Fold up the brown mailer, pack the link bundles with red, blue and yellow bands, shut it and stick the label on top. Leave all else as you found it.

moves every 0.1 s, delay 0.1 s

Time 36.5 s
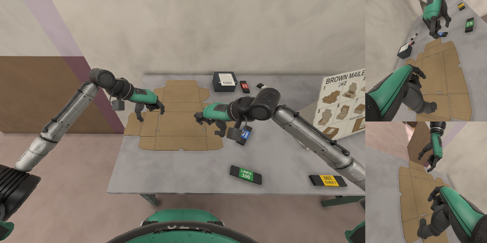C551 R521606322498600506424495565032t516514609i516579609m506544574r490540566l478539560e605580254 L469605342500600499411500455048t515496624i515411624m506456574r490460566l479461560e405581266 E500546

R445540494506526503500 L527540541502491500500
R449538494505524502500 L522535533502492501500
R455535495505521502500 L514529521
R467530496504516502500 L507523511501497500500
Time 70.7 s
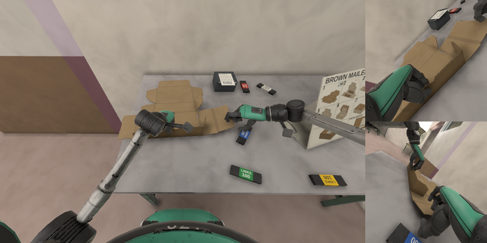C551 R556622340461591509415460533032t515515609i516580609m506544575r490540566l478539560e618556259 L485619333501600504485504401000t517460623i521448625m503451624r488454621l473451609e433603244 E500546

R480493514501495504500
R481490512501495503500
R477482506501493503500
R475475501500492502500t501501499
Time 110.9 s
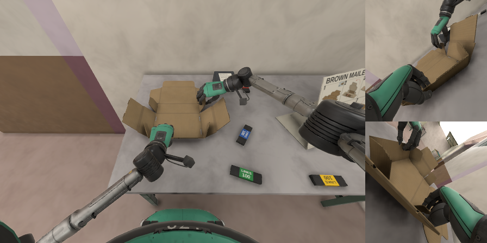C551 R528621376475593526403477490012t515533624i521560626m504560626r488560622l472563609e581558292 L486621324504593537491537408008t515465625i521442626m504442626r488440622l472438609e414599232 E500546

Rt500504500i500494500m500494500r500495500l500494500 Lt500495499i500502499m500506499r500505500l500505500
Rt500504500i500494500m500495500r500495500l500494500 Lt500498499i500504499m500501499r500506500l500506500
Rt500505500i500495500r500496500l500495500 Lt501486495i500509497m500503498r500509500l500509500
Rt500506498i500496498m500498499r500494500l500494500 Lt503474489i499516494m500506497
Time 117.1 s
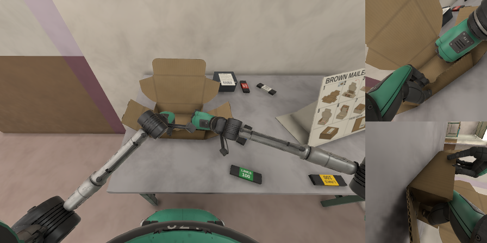C551 R521629355509557582401509505000t513542622i516554626m504552626r488549621l473549609e604572267 L486618332501600504490504401004t515464625i522445626m504446625r487447623l472447610e423599252 E500546

L497473499500503500500t500512500i499489498m500484501r500486500l500483500
L491475503501510499500t500516500i499479498m501481500r501480499l500484500
L484479507501518499500t500514500i499483500m501485500r501488499l500484500
L478484511502526499500t500508500i500490501m500492500r500490499l501489499
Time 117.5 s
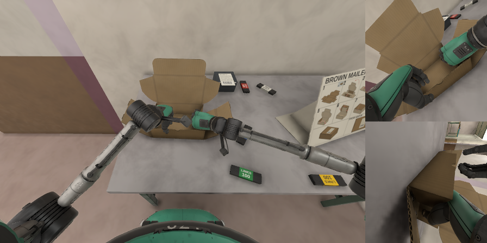C551 R521629355509557582401509505000t513542622i516554626m504552626r488549621l473549609e604572268 L483608331502600505480505402036t515478625i521428625m504428625r488429622l472430610e421597253 E500546

L474488514502530498500i500498501l501493499
L471489515502532497500
L471489515503533497500l500499500
L471489516503533497500
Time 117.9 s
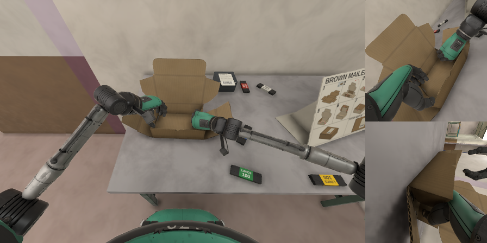C551 R521629355509557582401509505000t513542622i516554626m504552626r488549621l473549609e604572268 L472602337507600507437510423047t515484625i521422626m504423625r487422621l473420609e404588255 E500546

L471489516503533497500
L470489516502532497500e492485514
L469490514502531497500
L462492512502525497500
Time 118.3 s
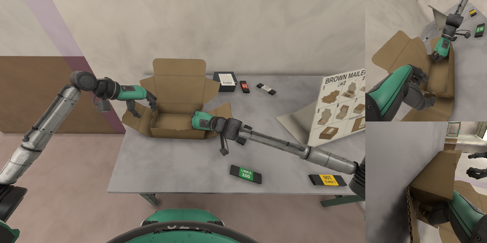C551 R521629355509557582401509505000t513542622i516554626m504552626r488549621l473549609e604572268 L460597342515599506410516458047t515484625i521422626m504423625r487422621l473420609e399581260 E500546

L454494510502518497500
L444498508501510498500
L438504507501504498500
L437515505500500498500
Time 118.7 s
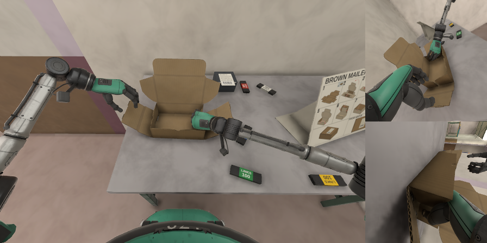C551 R521629355509557582401509505000t513542622i516554626m504552626r488549621l473549609e604572268 L441594344519598506405520475047t515484625i521422626m504423625r487422621l473420609e396577261 E500546

L444523504500500498500
L465518503
hold
hold
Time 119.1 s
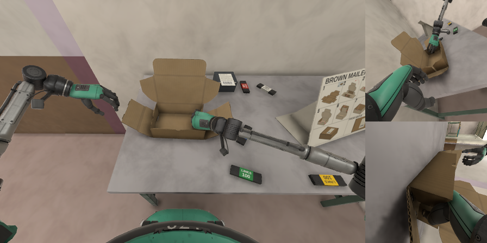C551 R522629355509557582401509505000t513542622i516554626m504552626r488549621l473549609e604572268 L423601345523597507406523475047t515484625i521422626m504423625r487422621l473420609e393575259 E500546

L502501501
hold
L500505502
L497522502
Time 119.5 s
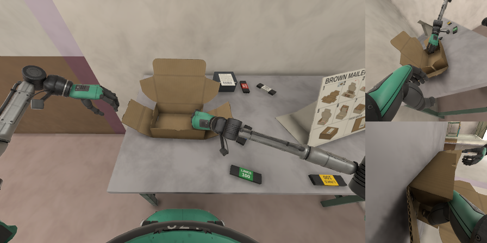C551 R521629355509557582401509505000t513542622i516554626m504552626r488549621l473549609e604572268 L423601345522597507406523475047t515484625i521422626m504423625r487422621l473420609e393575259 E500546

L496540502499499500500
L500542501
L508530502
R505509504 L517514501
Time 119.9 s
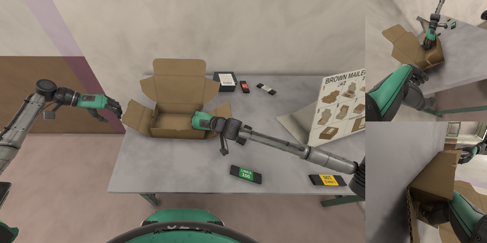C551 R522629355509557582401509505000t513542622i516554626m504552626r488549621l473549609e604572268 L423615346522597506406523474047t515484625i521422626m504423625r487422621l473420609e396578258 E500546

L524502501
L528495501
L529493500500501500500
L529491501500503501500
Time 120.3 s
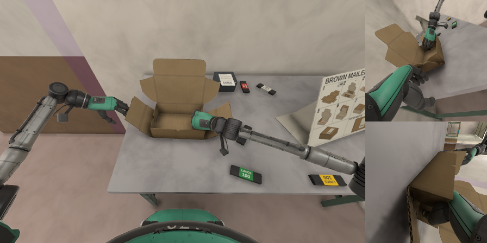C551 R521629355509557582401509505000t513542622i516554626m504552626r488549621l473549609e604572268 L431615345522597506406523474047t515484625i521422626m504423625r487422621l473420609e397580258 E500546

L528489502500504501500
L528488502500505502500
L527487502499506503500
L527486503499508504500
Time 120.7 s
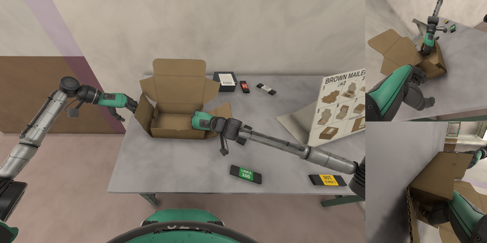C551 R521629355509557582401509505000t513542622i516554626m504552626r488549621l473549609e604572268 L444610345519598504404519481047t515484625i521422626m504423625r487422621l473420609e400581261 E500546

L527486504499510505500
L528488504499511506500
L527490503499511506500
L518494503500507504500m501499500
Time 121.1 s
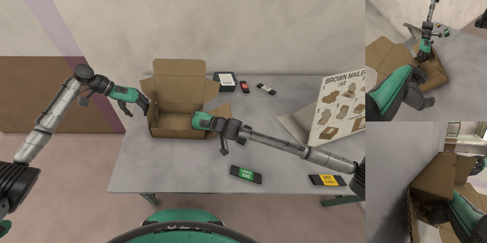C551 R521629355509557582401509505000t513542622i516554626m504552626r488549621l473549609e604572268 L453605346512599501401513493046t515484625i521422626m504423625r487422621l473420609e404579268 E500546

L508498502
hold
hold
hold
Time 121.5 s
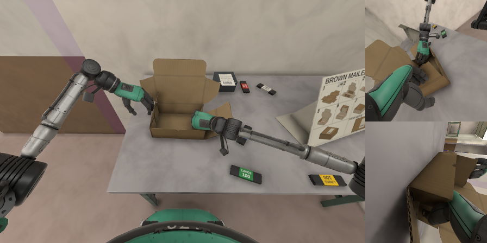C551 R522629355510557582401510505000t513542622i516554626m504552626r488549621l473549609e604572268 L456604346510599501401510497046t515484625i521422626m504423625r487422621l473420609e406578271 E500546

hold
L501502502
L502502503m499498501
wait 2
Lm500498500
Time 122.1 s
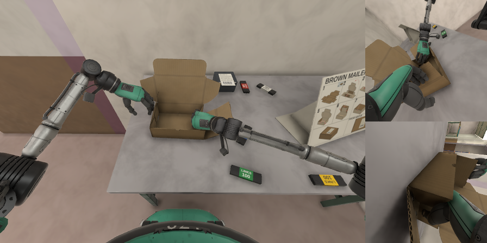C551 R522629355510557581401510505000t513542622i516554626m504552626r488549621l473549609e604572268 L456604346510599501401510497046t515484625i521422626m504423626r487422621l473420609e406578271 E500546

hold
L505501502499502501500
L516500503499506503500
L525501503500509506500
L530504502501507507500m500497500
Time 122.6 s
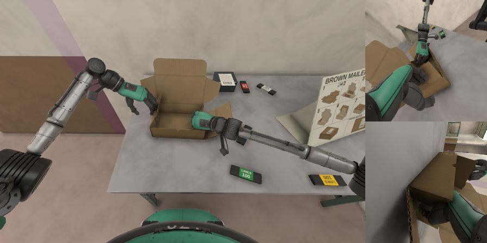C551 R522629355510557582401510505000t513542622i516554626m504552626r488549621l473549609e604572268 L461604347507600500400507504046t515484625i521422626m504424625r487422621l473420609e410577275 E500546

L528510501500504506500m500496500
L525516500500502504500m500496500
L519521500
L512525501i500497500
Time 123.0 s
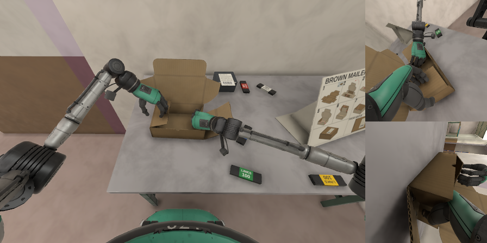C551 R522629356510557581401510505000t513542622i516554626m504552626r488549621l473549609e604572268 L470608346501600500400501508046t515484625i521425625m504421625r487422621l473420609e414578278 E500546

L505527501i500496500m500500501
L498528501m500502500
L493526501t500498500i500499500m500500499
L488520502t500492499i500504500m500501500r500505500l500505500
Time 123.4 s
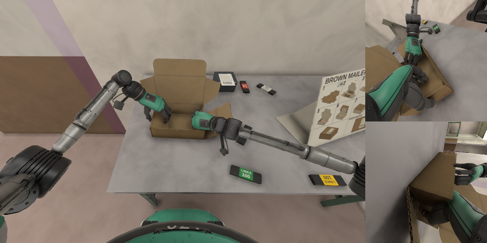C551 R522629355510557581401510505000t513542622i516554626m504552626r488549621l473549609e604572268 L470619346501600500400501508049t515485625i521421625m504421625r487422621l473420609e416581276 E500546

L486516503500500501500t500492499i500505500
L488514502i500506499m500502500
L491511502t500504500i500501500m500501500r500496500l500496500
L495507502i500499500r500495500
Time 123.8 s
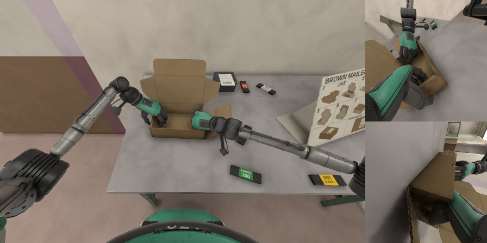C551 R521629355510557581401510505000t513542622i516554626m504552626r488549621l473549609e604572268 L466625347500600500400500508041t515479624i521424625m504422625r487425621l473424609e415581274 E500546

hold
Lr500499500
hold
Lt500495500i499500500r500504500l500504500
Li499500500r500505500l500505500
Li500501500r500505500l500505500
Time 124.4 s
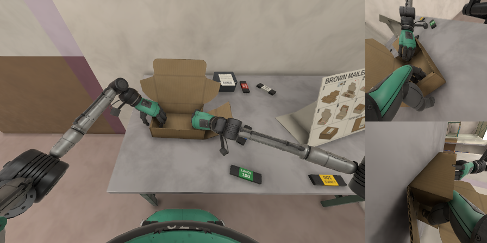C551 R522629355510557581401510505000t513542622i516554626m504552626r488549621l473549609e604572268 L465625347500600500400500508046t515483624i521422625m504422625r487423621l473421609e415581274 E500546

Lt500497500i501500500r500499500l500505500
Lt500497500r500499500l499505500
Lt500497500l499505500
Lt500497500l500505500
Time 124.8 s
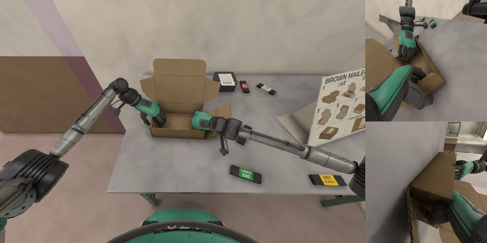C551 R522629355510557581401510505000t513542622i516554626m504552626r488549621l473549609e604572268 L465625347500600501400500508042t515478624i521421625m504422625r487424622l473428609e415581274 E500546

Lt500497500l500502500
Ll501500500
L500501501t499497500
hold
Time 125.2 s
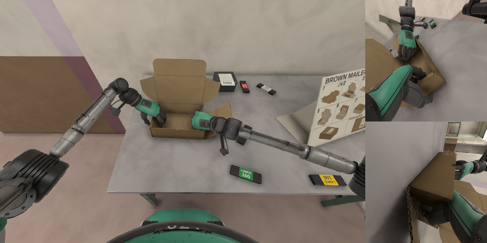C551 R522629355510557581401510505000t513542622i516554626m504552626r488549621l473549609e604572268 L465625347500600501400500508038t515474624i521421625m504422625r487424622l473430609e415581274 E500546

Lt500497500
Lt500497500
hold
Lt500498500
Lt500498500
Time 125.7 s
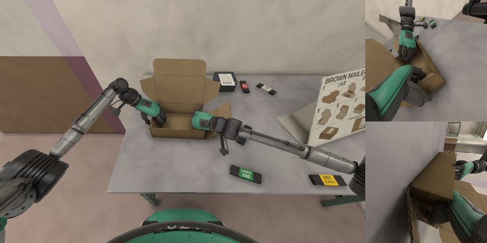C551 R521629355510557581401510505000t513542622i516554626m504552626r488549621l473549609e604572268 L465625347500600501400500508033t515469624i521421625m504422625r487424622l473430609e415582274 E500546

Lt500498500
Lt500498500
hold
Lt500498500
Lt500498500
hold
Lt500498500
hold
Lt500498500
hold
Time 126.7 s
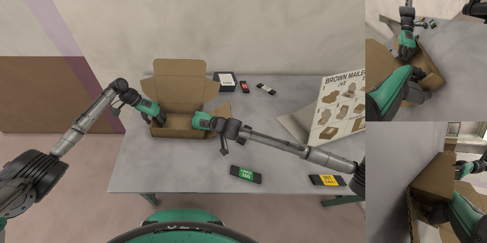C551 R522629355510557581401510505000t513542622i516554626m504552626r488549621l473549609e604572268 L465625347500600501400500508028t516464624i521421625m504422625r487424622l473430609e415582274 E500546

Lt499498500
hold
Lt501494498i499505500m500502500r500501500l500495500
Lt502482493i499512499m500506499r500503499
Lt504472486i499518497m500510498r501505499
Lt504473486l500499500
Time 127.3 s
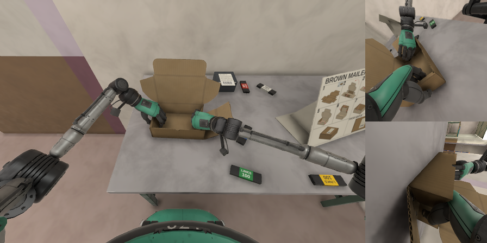C551 R522629355510557581401510505000t513542622i516554626m504552626r488549621l473549609e604572268 L465625347500600500400500508022t515461623i521424625m504424625r487425621l473426609e415581274 E500546

Lt504472486i500517496m500509498r500504500l500501500
hold
hold
Lr500504499l500501500
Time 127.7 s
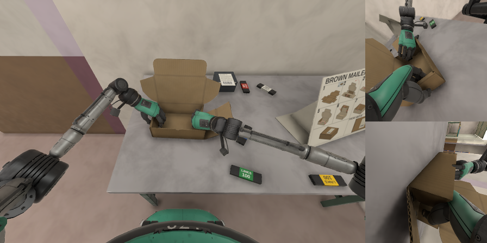C551 R522629355510557581401510505000t513542622i516554626m504552626r488549621l473548609e604572268 L465625347500600500400500508019t516460623i521426625m504426625r487427621l473426609e415581274 E500546

hold
hold
L498500502
L494499502
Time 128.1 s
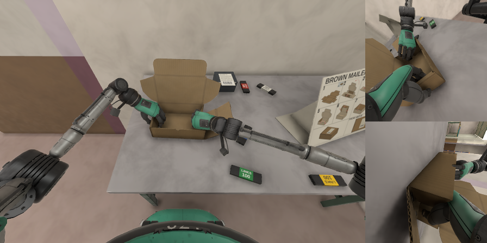C551 R522629355510557581401510505000t513542622i516554626m504552626r488549621l473548609e604572268 L465625347500600500400500508018t516459623i521427625m504427625r487428621l473427609e415581274 E500546

L490498502m501507498l500502500
L488499502
L489500502t503479489i500516496m500509497r500504500
Lt502483492i499517496r501505499l500501500
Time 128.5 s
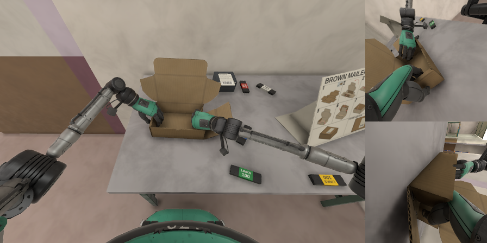C551 R521629355509557581401509505000t513542622i516554626m504552626r488549621l473548609e603572268 L462624347501600501400501508008t516450620i521427625m504427624r487428621l472429609e413581274 E500546

Lt502488494m500508498r501505499l500502500
Li499516496r500506499
Li500517496m501509498
hold
Lt502489495i500514497m500508498
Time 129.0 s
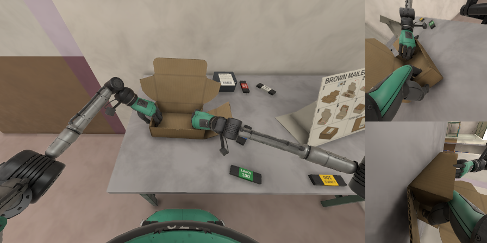C551 R521629355509557581401509505000t513542622i516554626m504552626r488549621l473548609e603572268 L461625347501600500400501508004t516448620i521429625m504429624r487430621l472430609e413581274 E500546

L497501502t500495498i500506499m500503499r500502500
L498501502t500500499i499500500m500499500r500499500l500499500
L499502502t500501500i499499500m500499500r500499500l500498500
L501501501t500502500i500498500m500498500r500498500l500497500
L502496501t500502500m500498500r500498500l500497500
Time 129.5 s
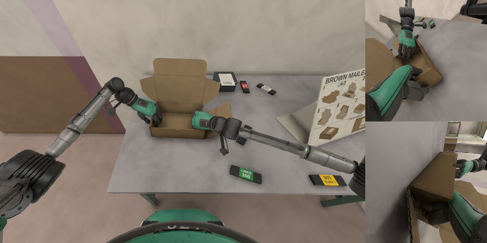C551 R522629356510557581401510505000t513542622i516554626m504552626r488549621l473548609e604572268 L462625347500600500400500508008t516450620i521427625m504427625r487428622l472429609e413581274 E500546

L502487501t500506501i500496500m500496500r500496500l500496500
L502476502t499521503i500492500m500493500r500493500l500494500
L501468502t499524504i500494500m500495500r500496500l500497500
L500467502500497500500t499520502i500498500m500499500r501500500
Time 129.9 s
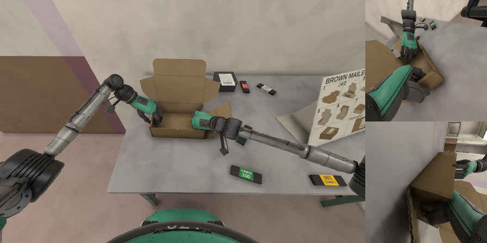C551 R522629356510557581401510505000t513542623i516554626m504552626r488549621l473548609e604572268 L462618347500600501400500508028t515464622i521421625m504421625r487422622l472422609e412579275 E500546

L500470501500492500500t500511501i500502500m500502500r501503500l500501500
L500480501499483500500t500506500i500504500m500504500
L499490501499475499500i500504500m500504500r500502500
L499498501500471499500i500504500e485506481
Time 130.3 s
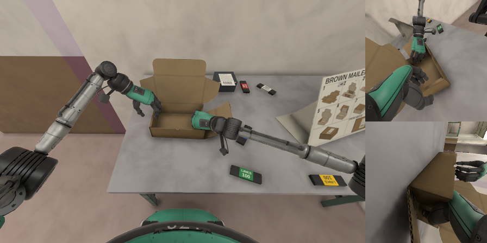C551 R522629356510557581401510505000t513542623i516554626m504552626r488549621l473548609e604572268 L462608347500600500400500492041t515479624i521423625m504423625r488424622l472423609e408579272 E500546

L499501500500472500500
L499506500500480500500
L500512501500489500500
L501514501
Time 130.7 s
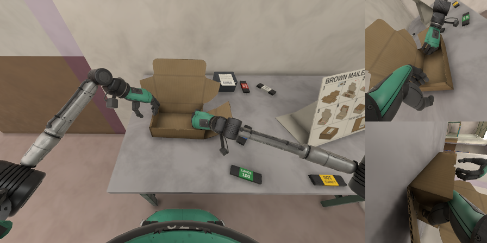C551 R522629356510557581401510505000t513542623i516554626m504552626r488549621l473548609e604572268 L461609346500600500409500459040t515480624i521426625m504425625r488425622l472423609e405581266 E500546

L501513501
L500512501
L500515501
L499515501m500499502
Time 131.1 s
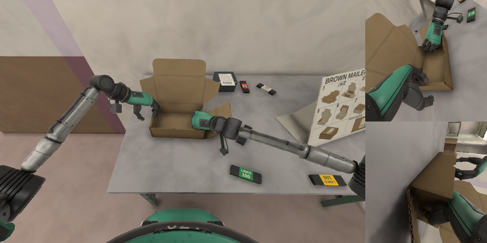C551 R522629356510557581401510505000t513542623i516554626m504552626r488549621l473548609e603572268 L462612347501600502409501458039t515480624i521426625m504427623r488425622l472423609e405582265 E500546

hold
Lt500501501m500497505
Lm499496505
Lm499495506
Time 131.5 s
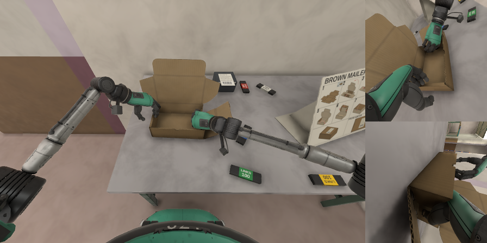C551 R522629356510557581401510505000t513542623i516554626m504552626r488549621l473548609e603572268 L462612347502600503409503458039t514481624i521426625m504428622r488425622l472423609e405583265 E500546

L497513500
L497515500m499494506
Lm500493506
Lm500492506
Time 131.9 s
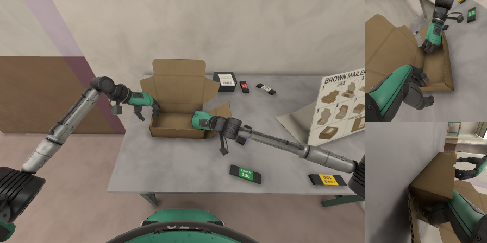C551 R522629356510557581401510505000t513542623i516554626m504552626r488549621l473548609e603572269 L462612348502600503409503458039t514481625i521426625m504429623r488425622l472423609e405583265 E500546

Lm500491506
Lm499490506
Rt504520491i503484493m500493496r500498499
R503507503t502509497i502494498m500497498r500499500 Lm499489506
R503504503t500499500i499500500m500501500r500501500 Lm499488506
R503501503t500499500i498501500l500501500
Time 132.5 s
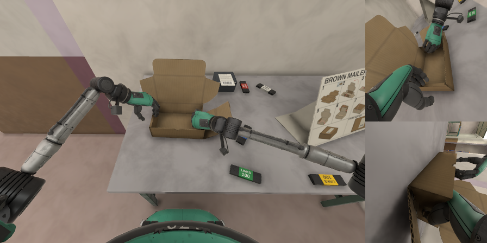C551 R522629356510557581401510505000t514540623i517555626m504553626r488550622l473548609e603572269 L462612347502600504409504458039t514481625i521426625m504429625r488425622l472423609e405583265 E500546

R502498503t500499500i499501500m500501500r500502500l500502500 Lm499487505
R501491503t500498500i499502500m500502500r500502500l500503500 Lm499486505
R500484502t499496500i499505500m500505500r500505500l500505500 Lm499485506
R500476502501499500500t500488500i501509499m500512499r500513500l499513501 Lm499484506
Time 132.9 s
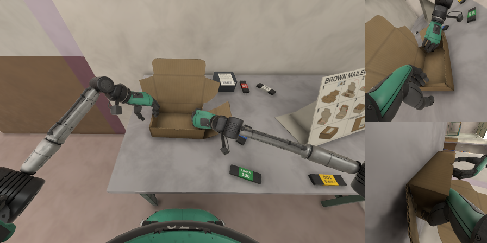C551 R522626356510556582401510506003t514538623i516557626m504555626r488552621l473551609e604571268 L462612347502600504409503458039t514481625i521426625m504429624r488425622l472423609e404583264 E500546

R500471502t501480500i501514499m500518501r500518500l499520501 Lm499483505
R500467503499500500500t501480501i502515500m500518500r500519500l500521501
R500468502497500500500i502512500r500513500l500512500 Lm499482505
R503472500492500501500t500496501i503507500r500508500l500509499
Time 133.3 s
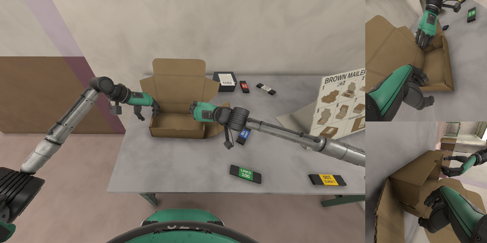C551 R523612356510557582401510505045t515516624i518574626m504576626r488575622l472575610e608563270 L462612347502600504409503458040t514481625i521426625m504428624r488425622l472423609e404583265 E500546

R506476497485499503500i503503500r500503500
R510480495478499505500t500502500 Lm499482505
R512484494473499506500
R514487493469500506500
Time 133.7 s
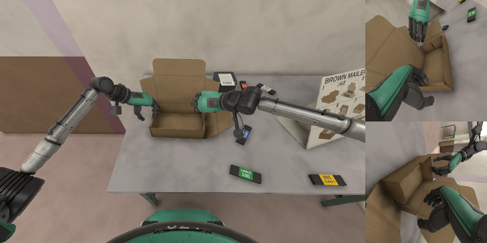C551 R526604352505577564400505502046t515516624i521577626m504577626r488578622l472580609e612551272 L462612347502600504409503458040t514481625i521426625m504427624r488425622l472423609e404583265 E500546

R513487492467499506500
R514487492466499507500 Lm499482505
R514487493467499508500
R518489491471503508500
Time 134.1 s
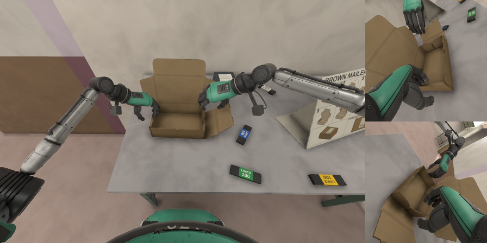C551 R531599347498595530400497501046t515516624i521577626m504577626r488578622l472580609e611547274 L462612347502600504409503458040t514481625i521426625m504427624r488425622l472423609e404583265 E500546

R523491489477509508500e508495491 Lm498481505
R531496487486518508500e521492474
R537499485494525508500
R542503483498529507500
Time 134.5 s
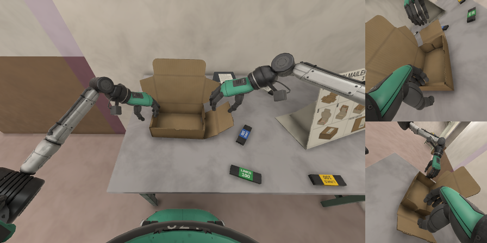C551 R541595340488599505403487519046t515516624i521577626m504577626r488578622l472580609e615545270 L462612347502600504409504458040t514481625i521426625m504427624r488425622l472423609e404582264 E500546

R543504483500529506500
R545512487501523505500
R549522491502515504500
R539522497501508503500 Lm498481505
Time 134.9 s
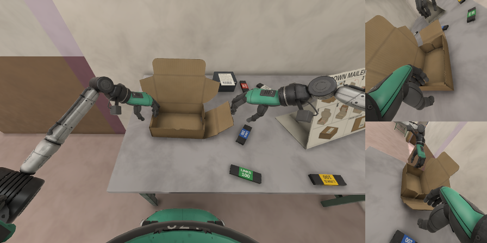C551 R561599333482598513418478554046t515516624i521577626m504577626r488578622l472580609e627539245 L462612347502600504409503458040t514481625i521426625m504427624r488425622l472423609e404583265 E500546

R520513501
Lm499481505
hold
hold
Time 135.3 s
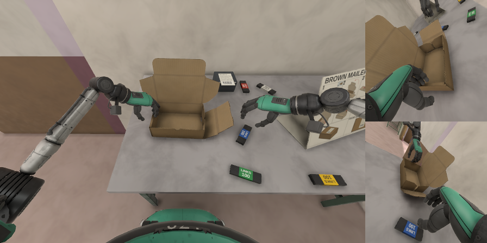C551 R566602332481597513420477556046t515516624i521577626m504577626r488578622l472580609e627538242 L462612347502600504409503458040t514481625i521426625m504427624r488425622l472423609e404583264 E500546

hold
hold
R499503505
Lm498481505
hold
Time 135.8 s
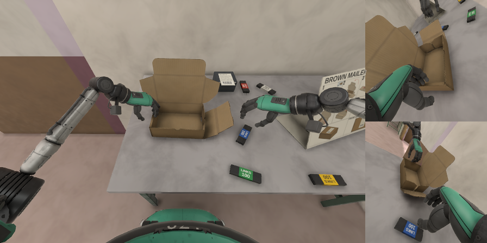C551 R566603333481597513420477556046t515516624i521577626m504577626r488578622l472580609e627538243 L462612347502600504409503458040t514481625i521426625m504427624r488425622l472423609e404583264 E500546

R500502503
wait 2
R500522503
R501540503
R497543503
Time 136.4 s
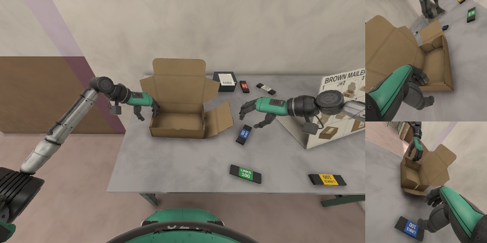C551 R566608333481597513420477556046t515516624i521577626m504577626r488578622l472580609e627539243 L462612347502600504409503458040t514481625i521426625m504426624r488425622l472423609e404583265 E500546

R490529504
R480514504
R474503504
R471496505500499499500e496501513 Lm498482505
